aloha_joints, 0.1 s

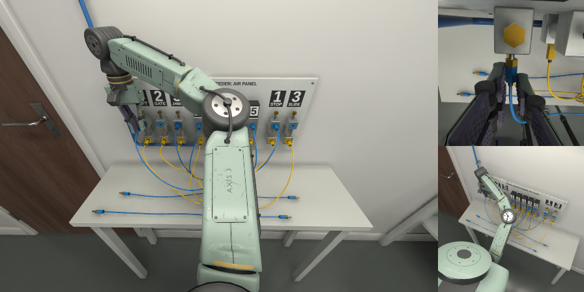R joints 8 115 -81 67 109 -107 63, 736 280 260, 3 -1 -100, 2 -100 1, 11. Torso joints 594. Base. Head 0 38. Camera 241 0 556, 79 0 -61, 0 -100 0
[0.141, 2.004, -1.414, 1.174, 1.897, -1.862, 1.092, 0.09, 0.594, 0.000, 0.000, 0.000, 0.000, 0.661]

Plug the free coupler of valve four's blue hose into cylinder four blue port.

[0.125, 1.992, -1.425, 1.122, 1.857, -1.845, 1.038, 0.00, 0.594, 0.000, 0.000, 0.000, 0.000, 0.661]
